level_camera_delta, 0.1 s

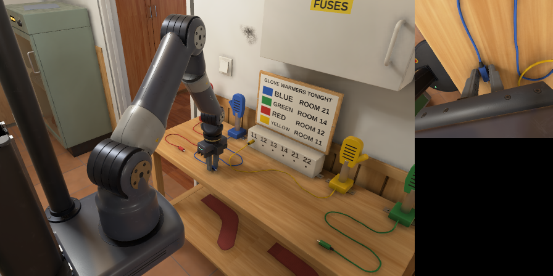R 14 684 906, 0 100 0, 77 1 64, 22. Base. Camera 699, 0 52 85, 100 1 0

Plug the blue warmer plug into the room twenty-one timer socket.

R500500500500500500479 B500500500
